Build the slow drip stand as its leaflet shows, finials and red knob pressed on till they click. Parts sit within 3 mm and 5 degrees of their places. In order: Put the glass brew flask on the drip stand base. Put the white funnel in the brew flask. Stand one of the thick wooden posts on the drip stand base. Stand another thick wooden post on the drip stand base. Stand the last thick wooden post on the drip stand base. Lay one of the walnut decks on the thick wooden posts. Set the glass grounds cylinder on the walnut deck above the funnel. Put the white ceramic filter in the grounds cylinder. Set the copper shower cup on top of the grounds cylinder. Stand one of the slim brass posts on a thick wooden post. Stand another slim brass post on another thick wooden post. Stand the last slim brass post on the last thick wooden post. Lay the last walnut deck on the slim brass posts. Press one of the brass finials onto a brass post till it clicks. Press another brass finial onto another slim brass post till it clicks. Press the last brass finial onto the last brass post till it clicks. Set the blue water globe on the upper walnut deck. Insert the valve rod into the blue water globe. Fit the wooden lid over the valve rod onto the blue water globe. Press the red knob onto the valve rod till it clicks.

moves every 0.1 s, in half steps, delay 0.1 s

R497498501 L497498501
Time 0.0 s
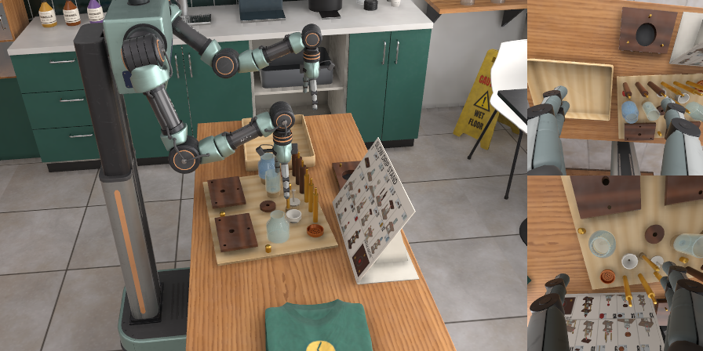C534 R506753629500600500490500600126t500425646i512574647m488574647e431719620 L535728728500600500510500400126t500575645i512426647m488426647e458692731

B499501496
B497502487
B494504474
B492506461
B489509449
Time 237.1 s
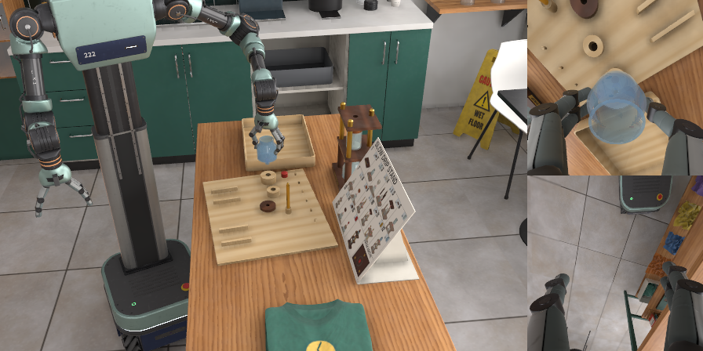C534 R339747595500600500591500541126t500425646i512574647m488574647e306714664 L493766704500600500410500543067t500545645i512461646m488462646e473678776

B523502500
B534504500
B533504500
B525503500
hold
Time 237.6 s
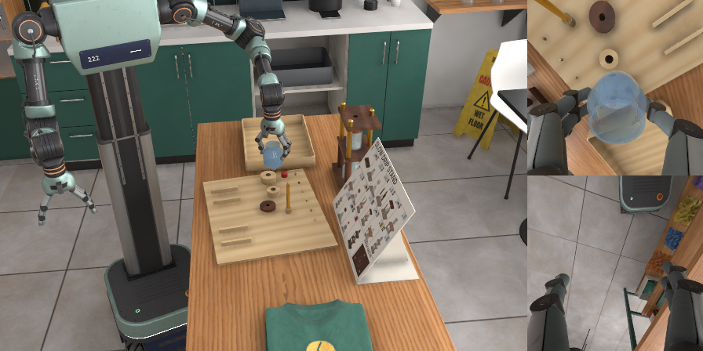C534 R347748582500600501591500541126t500425646i512574647m488574647e314713651 L501767691500600501410500543067t500545645i512461646m488462646e480678763

hold
hold
hold
hold
hold
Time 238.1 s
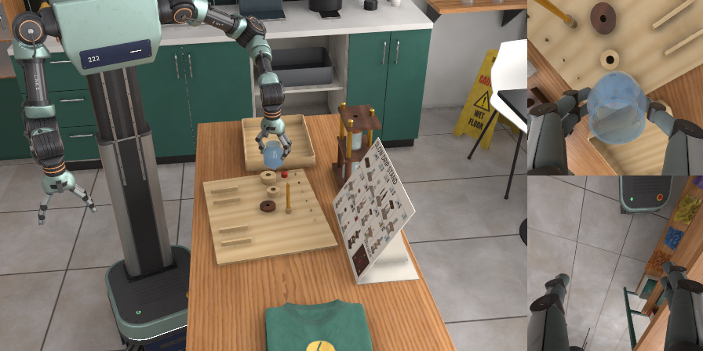C534 R345746585500600500591500541126t500425646i512574647m488574647e313714652 L499766694500600499410501543067t500545645i512461646m488462646e480677764

hold
hold
L494496506
hold
L498494503
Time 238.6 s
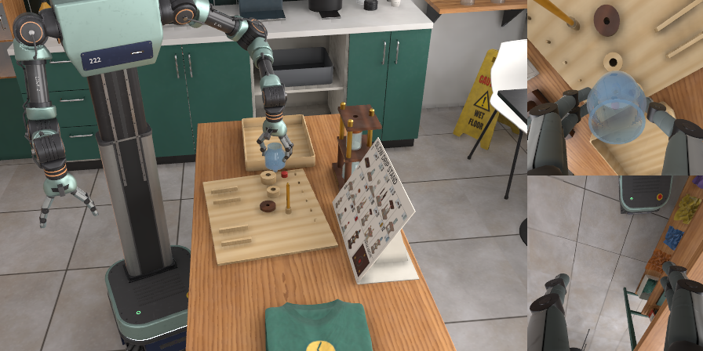C534 R346747583500600500591500541126t500425646i512574647m488574647e314714651 L500767692500600500410500543067t500545645i512461646m488462646e480678763

L512484495
R500500496 L528470491
L549452491500502500500
L563436490501502503500
L570426489501502503500
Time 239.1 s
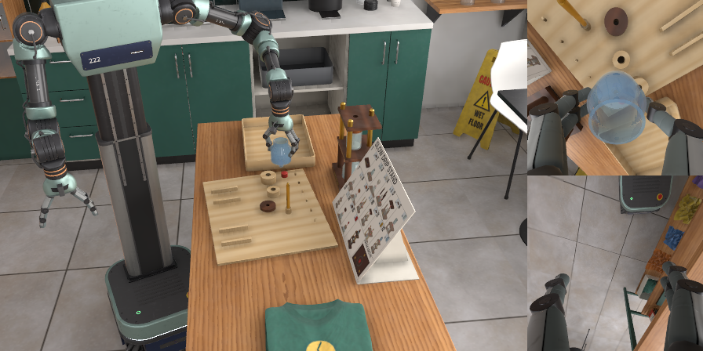C534 R346747583500600500591500541126t500425646i512574647m488574647e314713651 L510757690499600500410499544067t500545645i512461646m488462646e488667760

L571424487501502503500
L573424488501504503500
L572424490501504503500
L575424494501504503500
L574426498501504503500
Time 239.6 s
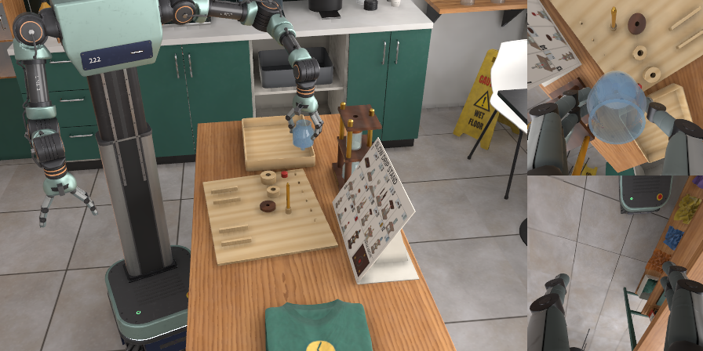C534 R346747583500600500591500541126t500425646i512574647m488574647e314713651 L530738687496600501411496546067t500545645i512461646m488462646e495657753

L574426507501504503500
L572424515499504502500
L566424521500504500500
L565420527499504497500
L564426533500504496500
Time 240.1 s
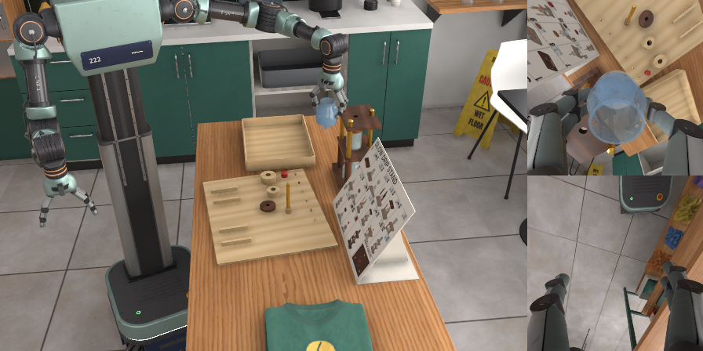C534 R346747583500600500591500541126t500425646i512574647m488574647e314713651 L550718690494600501413495550067t500545645i512461646m488462646e498656748

L569426541498504495500
L573448546498504495500
L576472552499504493500
L561502543499502493500
L543520533
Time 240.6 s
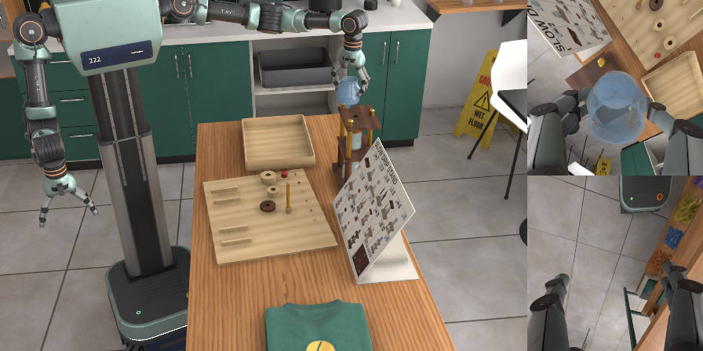C534 R346747583500600500591500541126t500425646i512574647m488574647e314713651 L569708702498600499415499553067t500545645i512461646m488462646e500657739

L523530520
L505530507
L496522503
L495514502
L495504502501500498500
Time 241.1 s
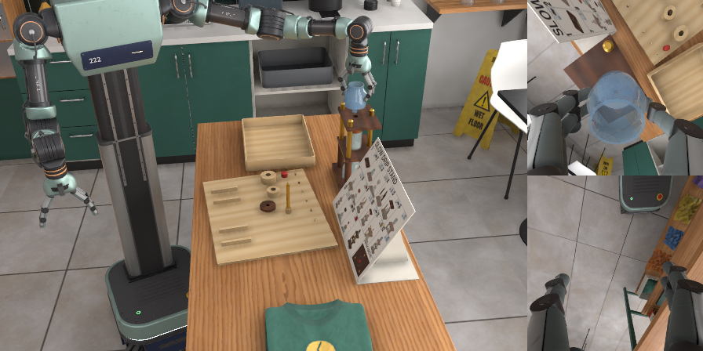C534 R346747583500600500591500541126t500425646i512574647m488574647e313713651 L573715704500600499415500553067t500545645i512461646m488462646e499660736

hold
hold
hold
L496496503
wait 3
L496496500
L499496497
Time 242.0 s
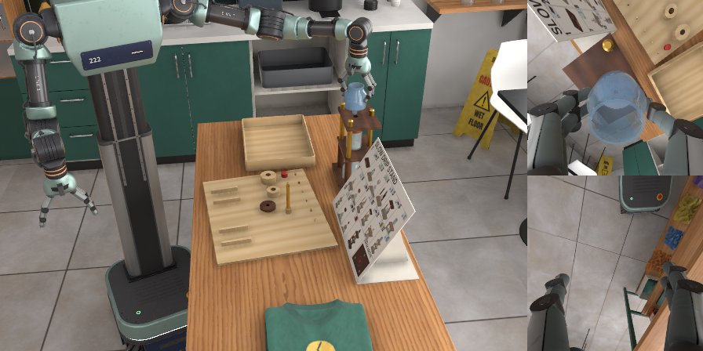C534 R346747583500600500591500541126t500425646i512574647m488574647e314713651 L573716704500600500415500553067t500545645i512461646m488462646e499661736

L500498496
L498502495
L497506498
L496508503
L495506504
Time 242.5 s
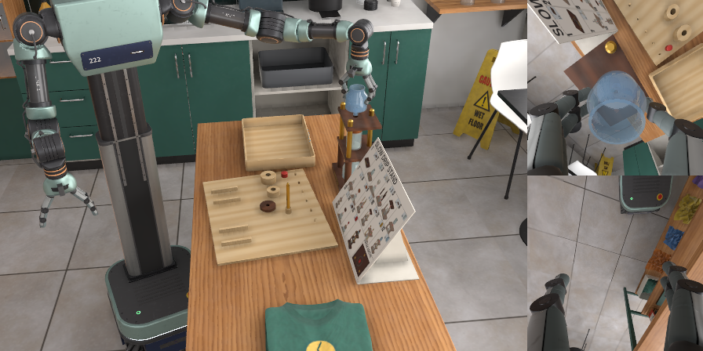C534 R346747583500600500591500541126t500425646i512574647m488574647e314713651 L573718703500600500415500553067t500545645i512461646m488462646e499662733

L495504504
L495502502
L496500500
L496500500
L495504502
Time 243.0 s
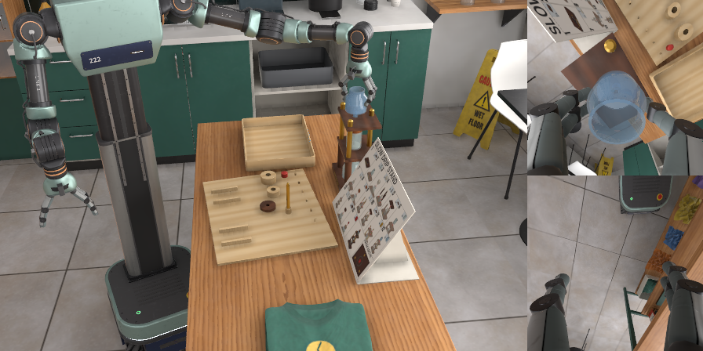C534 R346747583500600500591500541126t500425646i512574647m488574647e314713651 L573719703500600500415500553067t500545645i512461646m488462646e499662733

L495508502
L496508503
L496506503
L495508502
L496508500
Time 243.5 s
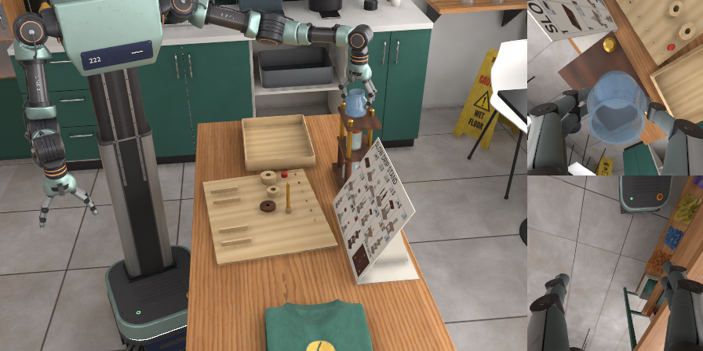C534 R346747583500600500591500541126t500425646i512574647m488574647e314713651 L573722703500600500415500553067t500545645i512461646m488462646e499663733

L497508501
L496506503
L495506502
L495506502
hold
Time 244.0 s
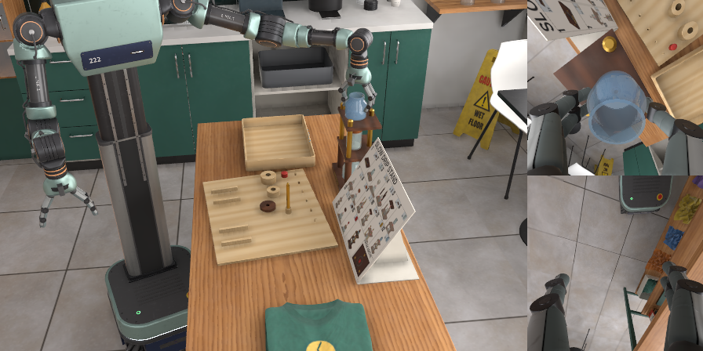C534 R346747583500600500591500541126t500425646i512574647m488574647e314713651 L573725703500600500415500553067t500545645i512461646m488462646e499664732

hold
hold
L497502501t500479498i500517498m500518497
Lt500490499i500508499m500508499
L496502503t500501500i500499500m500499500
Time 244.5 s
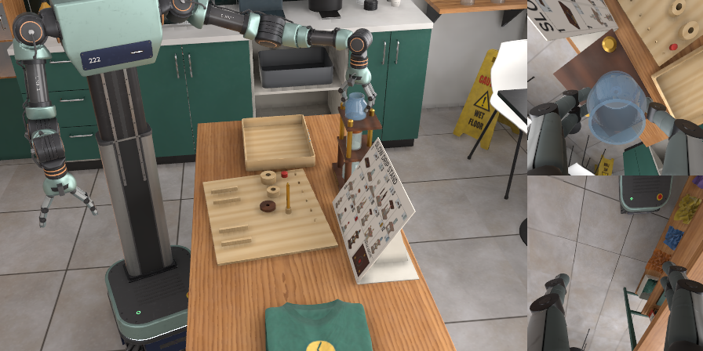C534 R346747583500600500591500541126t500425646i512574647m488574647e314713651 L573725703500600500415500553068t500546645i512461646m488461646e499664731

Lt500502500i500498500m500498500
L496498503t500503500i500497500m500497500
L496492503t500503500i500496500m500496500
L495480502t500508500i500489500m500489500
L495466502t500506500i500490500
L495450502t500502500i500493500
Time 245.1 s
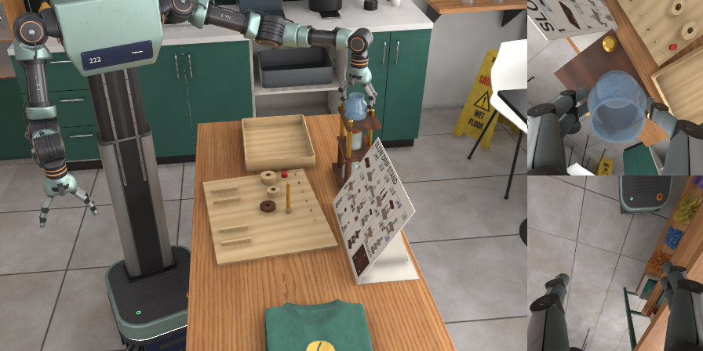C534 R346747583500600500591500541126t500425646i512574647m488574647e314713651 L573723703500600500415500553082t500552645i512453646m488454647e499663733

L495440502m500497500
L496444503
L496460503
L496478500
L496490500
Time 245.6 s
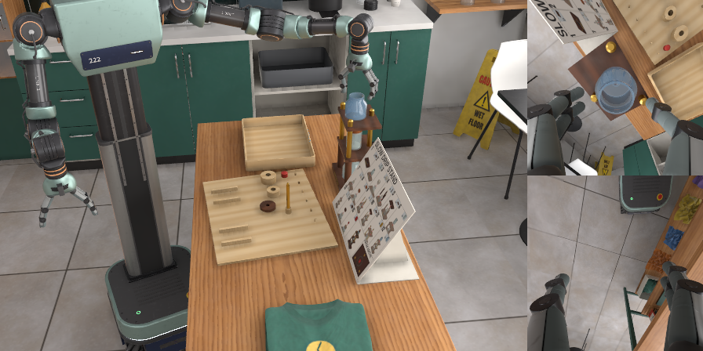C534 R346747583500600500591500541126t500425646i512574647m488574647e314713651 L573711703500600500415500553087t500552645i512449646m488449647e500659734

hold
hold
L485486494t500494500i500505500m500504500
L471476482498502499500t500487500i500512500m500512500
L454474467i500512500m500512500
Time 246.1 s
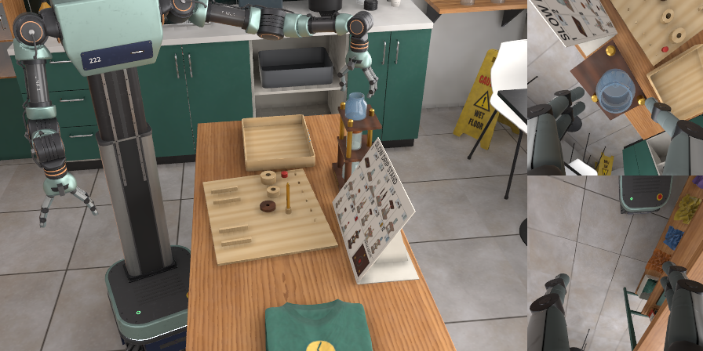C534 R346747583500600500591500541126t500425646i512574647m488574647e314713651 L572709702500600500415500553082t500550645i512451646m488450647e500659735

L436484455500504500500i500512500m500512500
L425508446500506500500t500496500i500512500m500512500
L421532444t500496500i500512500m500512500
L423550445499504502500t500489500i500512500m500512500
L426556447499504502500t500488500i500512500m500512500
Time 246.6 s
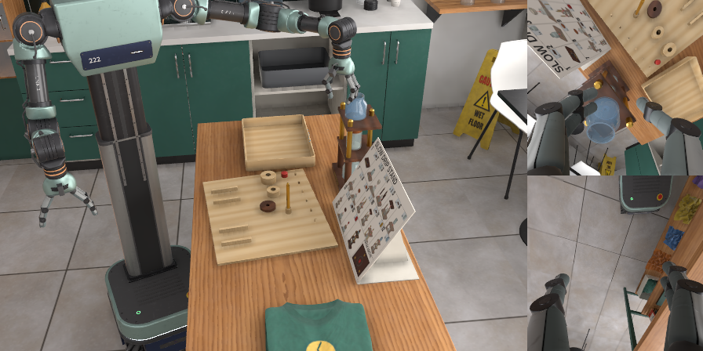C534 R346747583500600500591500541126t500425646i512574647m488574647e314713651 L553713687501600500417501556049t500537645i512471647m488470647e498658745

L427560450499504502500t500488500i500511500m500511500
L431556452499504502500t500488500i500505500m500505500
L427558450499504502500t500495500i500504500m500505500
L427556450498504499500t500495500
L427556450500504500500i500503499m500503499
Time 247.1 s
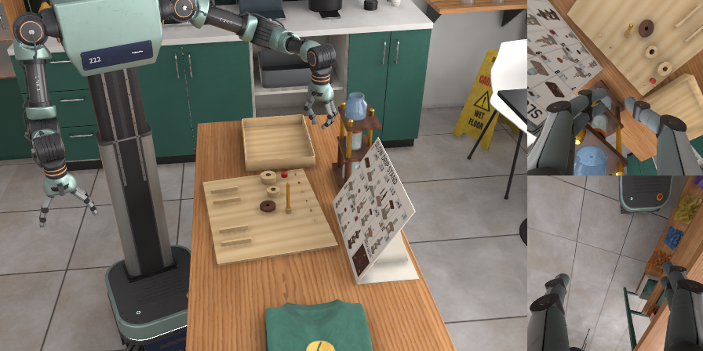C534 R346747583500600500591500541126t500425646i512574647m488574647e314713651 L537728675500600500419500559026t500522645i512480647m488480647e494670742

L430556449500504500500t500493498i500506498m500506498
L430558449500506500500t500499500i500501500m500502500
L432562450t500495498i500503499m500504499
L436566455500504500500t500502501i500497501m500497501
L441572458
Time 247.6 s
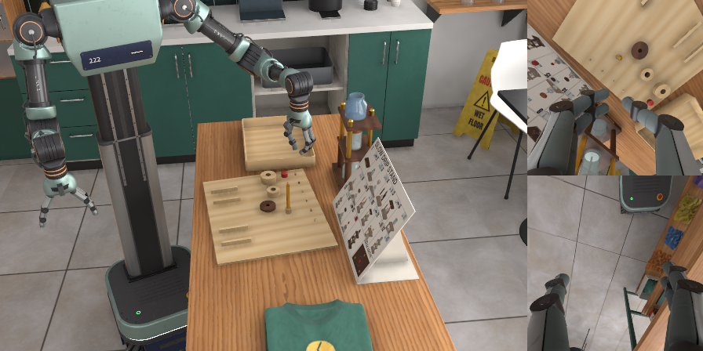C534 R346747583500600500591500541126t500425646i512574647m488574647e314713651 L519744661500600500422500562017t500518644i512484646m488485646e482691732

L451576465500502500500
L460578473498502499500
L475564484498502499500
L485548494
L496524500
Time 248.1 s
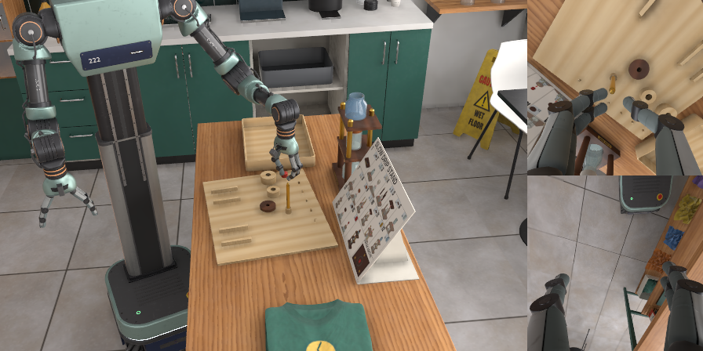C534 R346747583500600500591500541126t500425646i512574647m488574647e314714651 L509763654500600500423500564021t500520645i512481646m488482646e469703723

hold
hold
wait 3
L500498500
hold
hold
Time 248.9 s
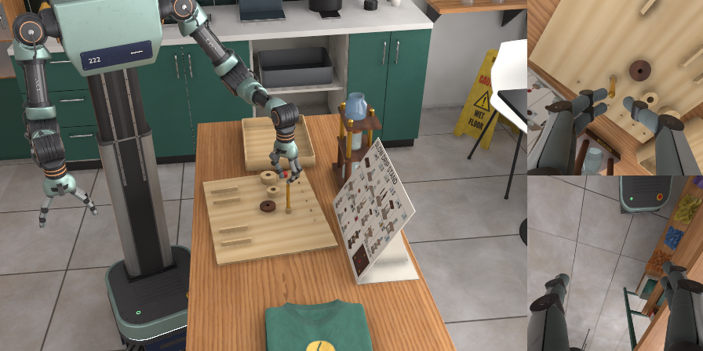C534 R346747583500600500591500541126t500425646i512574647m488574647e314713651 L509766653500600500423500564021t500520645i512481646m488481646e468704722

hold
L499518502
L502536501
L502540501
L500530500
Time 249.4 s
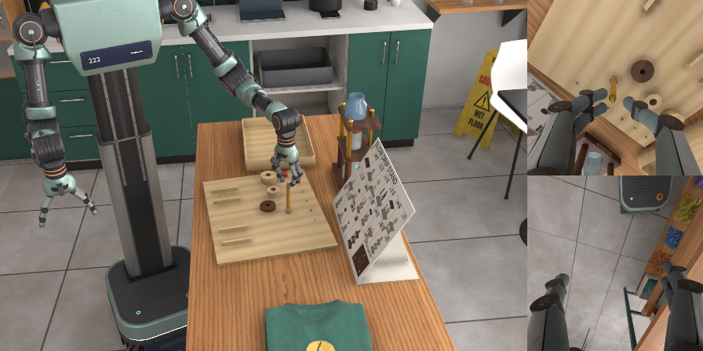C534 R346747583500600500591500541126t500425646i512574647m488574647e314714651 L509771653500600500423500564022t500520645i512481646m488481646e467704721

L498516503
hold
hold
hold
Lt500496500i500503500m500504500
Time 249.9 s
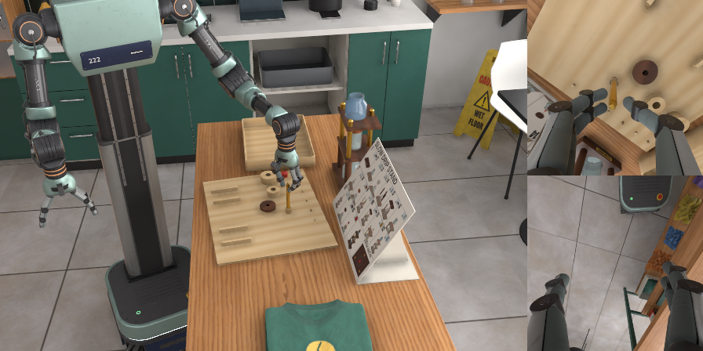C534 R346747583500600500591500541126t500425646i512574647m488574647e314713651 L509774653500600500423500564022t500520645i512481646m488481646e466705720

Lt500495500i500504500
Li500504500m500505500
Lt500495500i500504500m500505500
Lt500495500i500504500m500505500
Lt500495500i500504500m500505500
Lt500495500i500504500m500505500
